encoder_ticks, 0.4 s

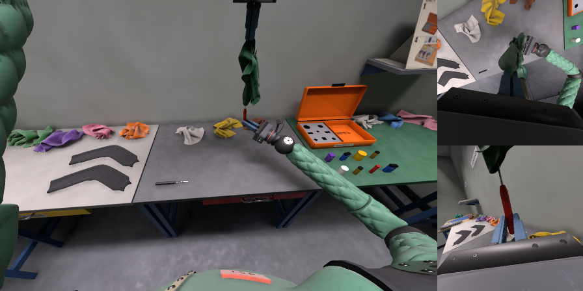R joints 14 49 -25 121 128 -10 -74, 724 -196 1022, 63 75 21, 76 -64 -1, 15. L joints 122 11 -93 84 120 -96 39, 707 -162 1369, 0 0 -100, -57 -82 0, 3. Torso joints 679. Base. Head -5 44. Camera 144 -12 1442, 71 -6 -70, -9 -100 0
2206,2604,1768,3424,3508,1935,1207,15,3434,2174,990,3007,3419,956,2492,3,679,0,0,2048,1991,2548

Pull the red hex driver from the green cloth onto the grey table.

2193,2591,1779,3417,3507,1922,1195,8,3452,2167,1001,2977,3433,929,2480,2,679,0,0,2048,1991,2548
